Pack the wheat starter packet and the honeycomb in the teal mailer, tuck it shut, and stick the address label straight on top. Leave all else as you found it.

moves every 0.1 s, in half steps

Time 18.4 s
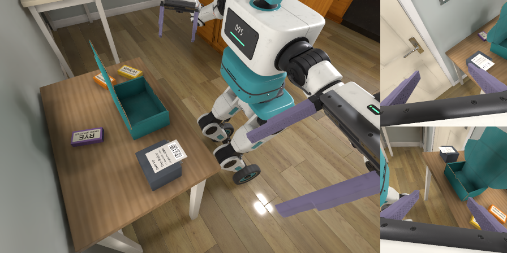C554 R492614449491561422401488503128e521632542 L533575283421558483494520598128e623602300

hold
R500506500 L500506500
R500520500e501520498 L500520500e500520500
R500536500e500536500 L500536500e500536500
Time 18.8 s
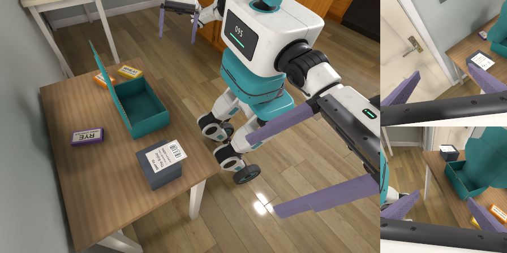C554 R492617449491561422401488503128e521634542 L533578283421558483494520598128e623604300

R500544500e500544500 L500544500e500544500
R500544500e503544499 L500544500e500544500
R500538500e499538502 L500538500e500538500
R500524500e493522503 L500522500e499524497
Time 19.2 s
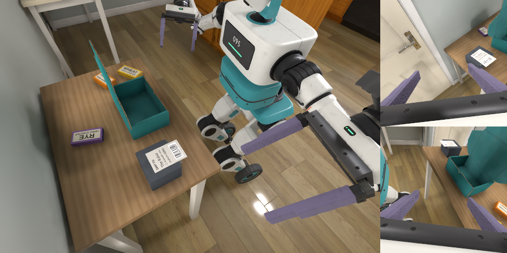C554 R492626449491561422401488503128e521643542 L533587283421558483494520598128e623613300

hold
L500500500
hold
hold
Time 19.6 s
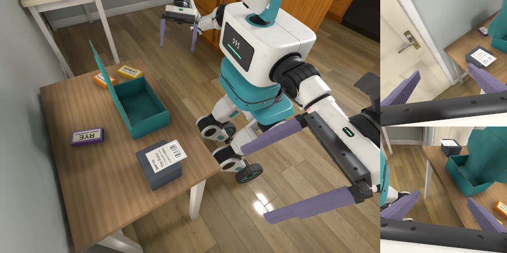C554 R492626449491561422401488503128e521644542 L533588283421558483494520598128e623614300

hold
R500500500 B502500504
B510500516
B520501533
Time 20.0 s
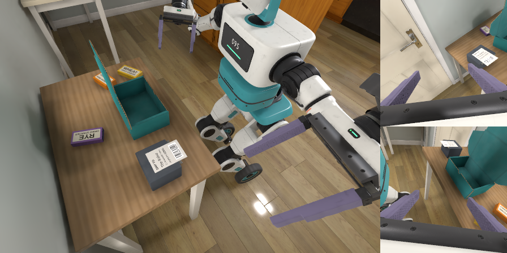C554 R489626446493561421401488499128e517644540 L536587281421558481490520598128e624614300

L499502497 B530501549
B535502558
R499500497 B537502560
B534502556
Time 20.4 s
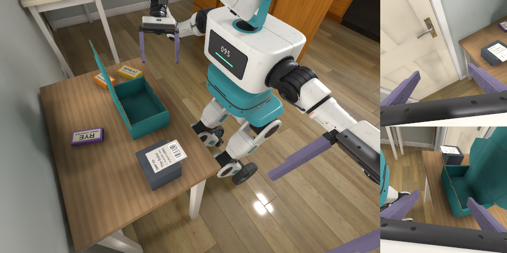C554 R474626422507562421402488482128e487644522 L549588268426558467474520594128e632614302

B527501545
B517500529
R501500503 B505500513
R500500504 L499498502 B496500511
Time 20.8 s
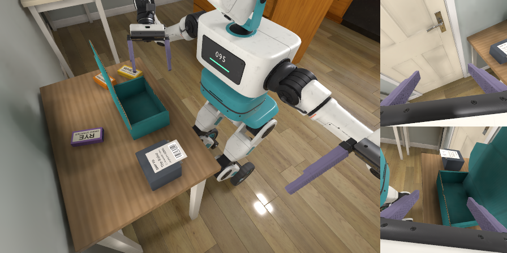C554 R469626411514562422404488474128e470644509 L556588263429558462466519592128e637614304

B489500524
L503500499 B484500542
R502500497 L504500500 B480499556
B477499563
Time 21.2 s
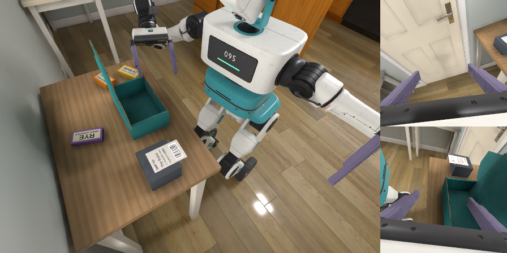C554 R477626403524561425409488461128e466644502 L584588269434558452454519587128e654614318

L502500501 B477499564
L502500501 B479499560
B482498552
R499500502 B486499539
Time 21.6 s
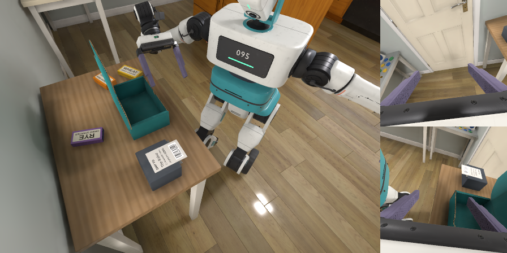C554 R488626395536562430417488446128e459644489 L616588281444558441440519577128e678615343

L496500500 B492500522
B497500503
R497500501 L495502497 B497500486
B493500470
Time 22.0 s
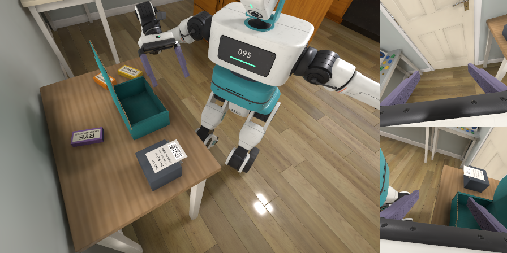C554 R489626397536561430416488447128e460644489 L616588283443558442440519578128e682614347

B489500456
L497500501 B485501444
R499502502 B482501436
B481501432
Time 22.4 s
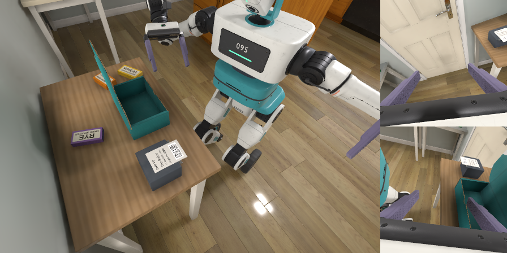C554 R488626419523561424408488462128e475644512 L593588283434558453455519587128e670614336

L500498500 B482501432
B483501435
B485501443
B488501454
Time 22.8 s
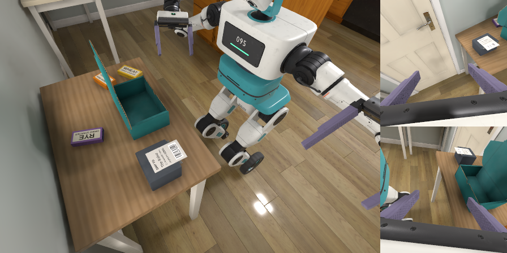C554 R492626441508561421403488480128e497645535 L569588288426558466472520594128e654614325

L503500499 B492501468
R499500497 B496500483
L503500499
hold
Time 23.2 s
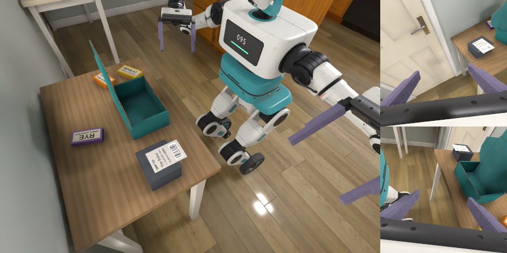C554 R493626446505561421402488485128e505644542 L564588289425558469476520595128e648614322

hold
hold
R496502500500502500460 L501504503500500500460
R478510494502510497460 L503526514503502502460
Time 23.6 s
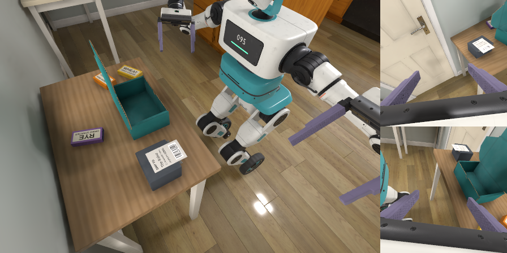C554 R492627445504562421402488486128e505644542 L564589290425558469476519595128e649615322

R456520487502518492460 L508554529505504503460
R436528482503524490500 L508578540506506506500
R423532481505532489466 L508592549509508505500
R424528482507534488500 L503598549510508506460
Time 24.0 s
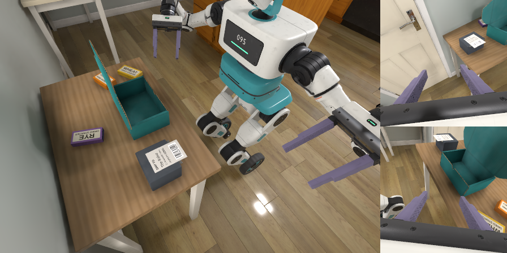C554 R478633441494565424400497506086e504641544 L565606299421556475480514597079e651632329

R432522485506534490500 L495600546511510505468e510586565
R437518488505536491500 L485600545511510502500
R445514490505536491500 L476598544511510502500
R451508491508536491500 L462594540509512501500
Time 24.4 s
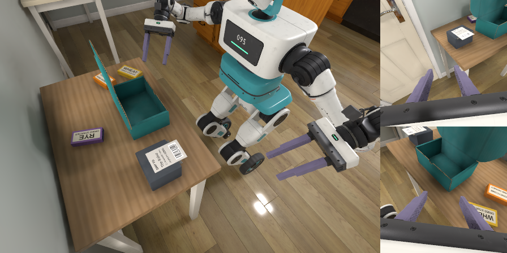C554 R465637439480569431405504531086e499631546 L561628309418555486486506599056e652650344

R455504494507536492500 L449590537508512498500
R460500497506536494500 L434580535507512497500
R465498500504536493500 L421566534506514494500
R469496500506536494500 L410548532505514491500
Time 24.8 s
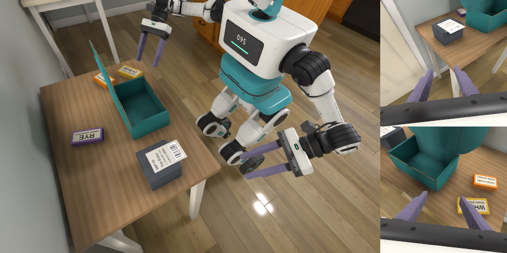C554 R456637438467574442418507556086e492621544 L545645317419558497497501600056e650655348

R476494502507534492500 L403528532503512488500
R479492504506532494500 L405508533501512487500
R481494505505532496500 L409492534499510486500
R487496506507526497500 L430482527500508488500
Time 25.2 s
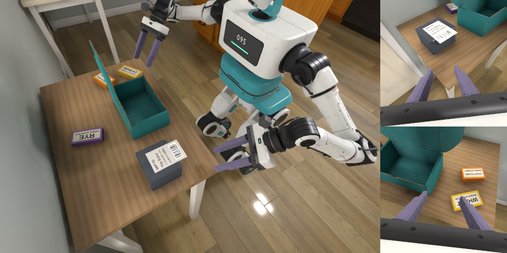C554 R452636439457578455434507575086e483624533 L525646324426567504506500600056e642640328

R492496505504520498500 L452480518499504490500
R493496503503516499500 L463480515500502493500e460444457
R493496503503514499500 L466478514499502495500e445482471
R493498503504516498500 L463476515500504493500e423514477
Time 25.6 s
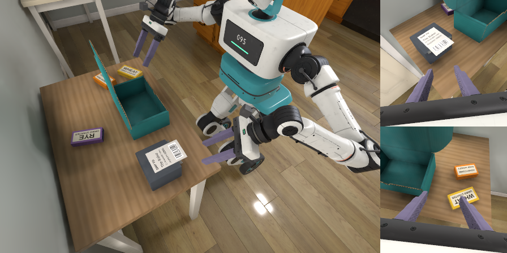C554 R450635440453580463444506583086e479624527 L517642328430571506508500600056e632628317

R494498506504520498500e483490478 L456470522501504491500e391530483
R494496506504522498500e484482481 L452462529500504488500e366530489
R492496509504524498500e483480478 L450454535498506487500e360506492
R489498510504530498500e481478474 L445444544498506485500
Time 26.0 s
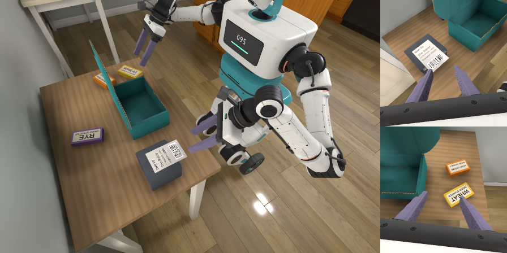C554 R449634441448582474461504592086e476621522 L506633335438578508513499599056e605632314

R489500510505534499500e480476467 L445436548496504484500e369438495
R491502511505536499500e482474468 L454438545497504486500e404418496
R490504513504536500500e485460479 L469452532497504489500e443428498
R491508511503536499500e488450488 L486476515e475462499
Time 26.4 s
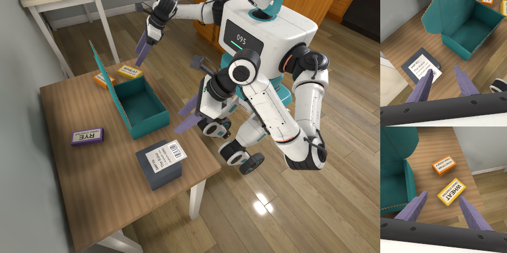C554 R446635444444582492487501599086e471614515 L497622344447584508515501599056e583617313

R490512513503536499500e490446489 L495492504
R488516512503534499500e492456486
R483520513502534501500e494464487
R483526513502536501500e494474482 Le503502499
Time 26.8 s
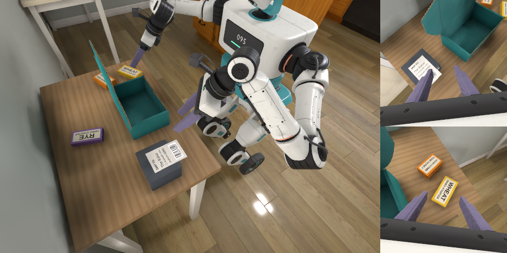C554 R443639447444582509515499599086e470605512 L497622344446584508515500599056e582616313

R481530512500536500500e492486479
R478538510499536502500e493498477
R476542509499534502500e493502477
R480538506499528502500e494498480
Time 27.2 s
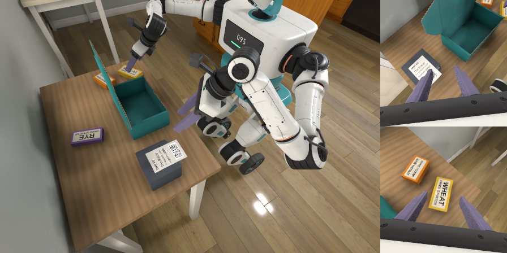C554 R438647449448582524541499591086e468603507 L497622344446584508515500599056e582616313

R485526505499520502500e497490489 Le500500500
R493512503500510500500
hold
hold
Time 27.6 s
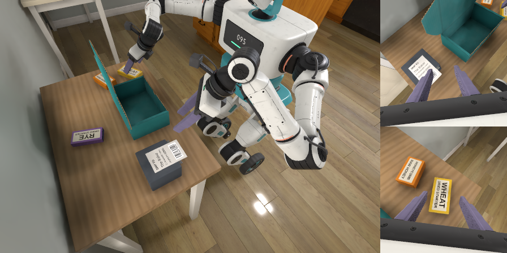C554 R437650449450582527547499588086e468602505 L497622344446584508515500599056e582616313

R493512496e500496500
R485524493e500488500
R481530500e501486505
R481530507e503488511
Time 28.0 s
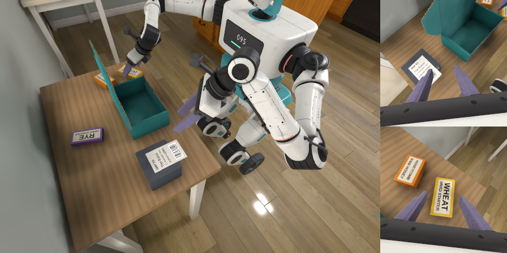C554 R434655449449582527547499588086e468600505 L497622344446584508515500599056e582616313

R482530510e503498511
R483528508 L500500500
R490518505
hold
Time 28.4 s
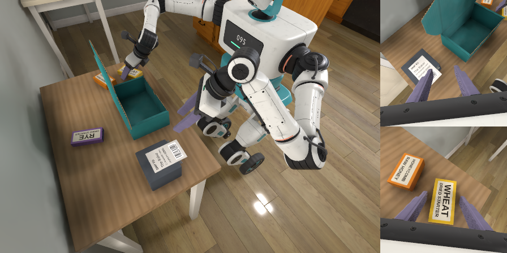C554 R431660451450582527547499588086e468600507 L497622344446584508515500599056e582616313

hold
R500500500499502502460
hold
R500500500500500500500
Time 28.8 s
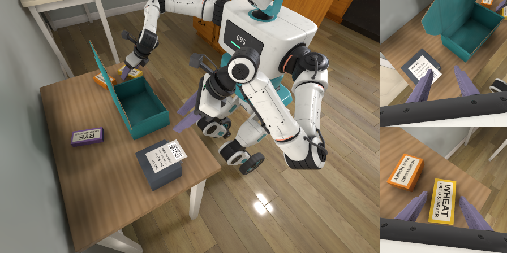C554 R431660451449582527548500588080e468601507 L497622344446584508515500599056e582616313

hold
hold
hold
R500494500
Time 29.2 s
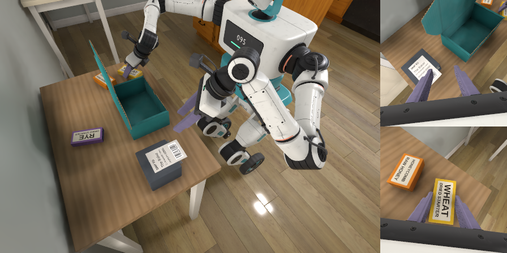C554 R431659451449582527547500588056e468600507 L497622344446584508515500599056e582616313

R500472500
R498452496498496499500
R488448486494486499500
R478454475489476498500
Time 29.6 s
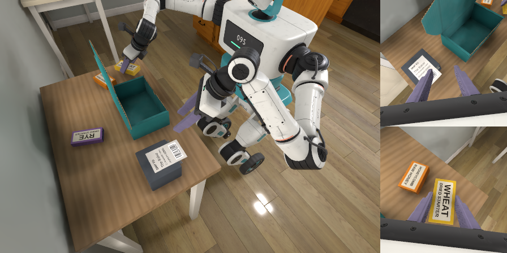C554 R429650448448583521541502591056e469597509 L497622344446584508515500599056e582616313

R480462464488470497500
R488464455488466500500
R499462448490464501500
R510458441492464502500
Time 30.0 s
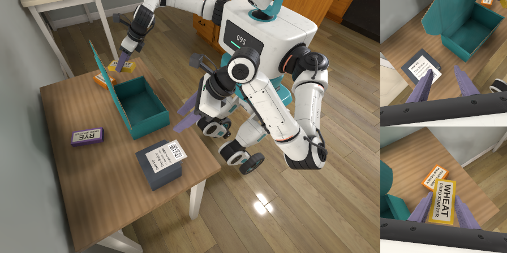C554 R428641436446584498513510599056e470595512 L497622344446584508515500599056e582616313

R521460435493464503500
R528462431496462502500e498480485
R536466426500462504500
R541470422501464505500
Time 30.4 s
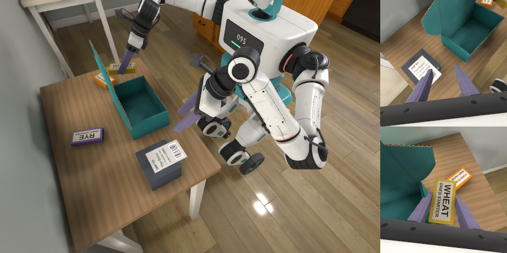C554 R434634422446582484487511599056e469592508 L497622344446584508515500599056e582616313

R543480418504464505500
R543488414506464506500
R543498409508464507500
R542508411509466505500e496490434
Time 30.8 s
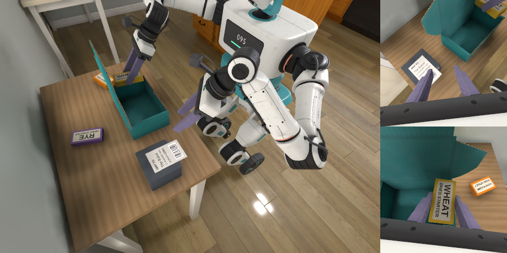C554 R444632403448581474461505592056e467590496 L497622344446584508515500599056e582616313

R535514423510470503500
R527514439508476502500
R515510467
R505502489500496500500
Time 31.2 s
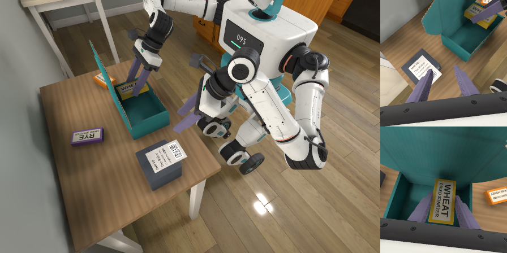C554 R449635392451582471448500586056e467589485 L497622344446584508515500599056e582616313

hold
hold
R497526501
R498554499500502500500
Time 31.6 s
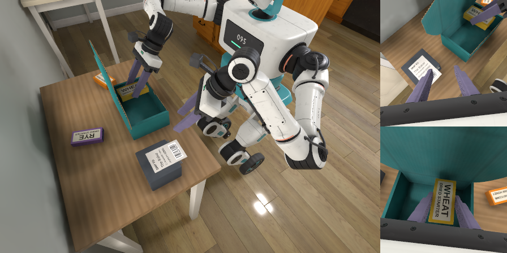C554 R449638392451582471448500586056e467590485 L497622344446584508515500599056e582616313

R497570498
R498572496
R498564499500502500500
R498550499
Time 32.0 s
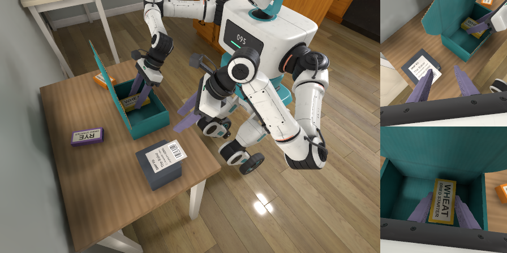C554 R448653392451582471449500586056e466597485 L497622344446584508515500599056e582616313

R501540498
R500532500500500500513e500506500
R500516500e500500500
R500502500
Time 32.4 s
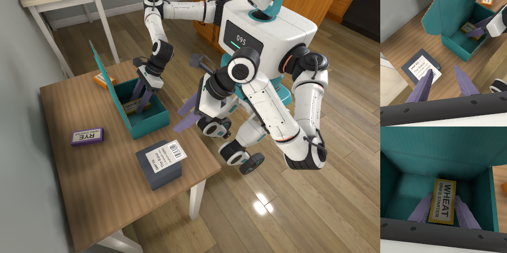C554 R448658391451582471450500586056e466600484 L497622344446584508515500599056e582616313

hold
hold
hold
R500496500
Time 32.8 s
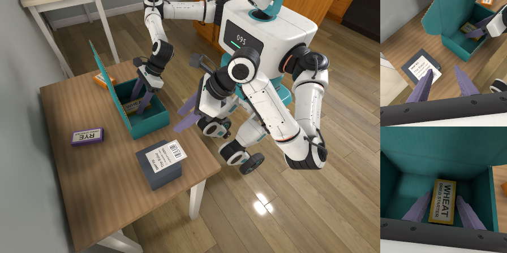C554 R448658392451582471450500586069e466600484 L497622344446584508515500599056e582616313

R500478500
R500452500
R500426500
R496412502500500500540
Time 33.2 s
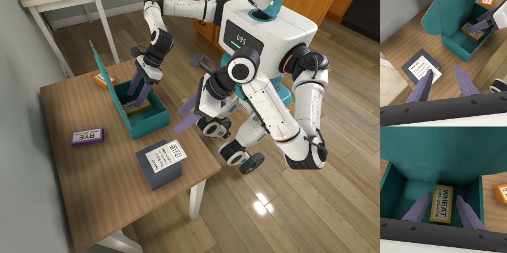C554 R448643392451582471449500586069e467593485 L497622344446584508515500599056e582616313

R481418516498500499540
R460432534498500499540
R444454553498498499540
R434472565498496499540
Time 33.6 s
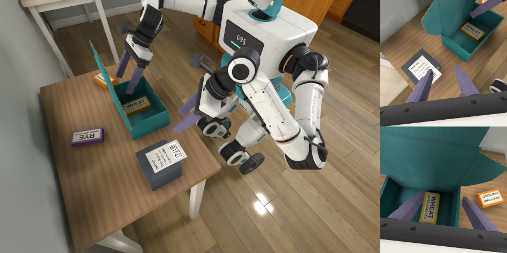C554 R439633400452582469448501586109e467590493 L497622344446584508515500599056e582616313

R430486572498494499522e509504578
R434496574498490499500
R438506575498488499500
R440516576500486500500
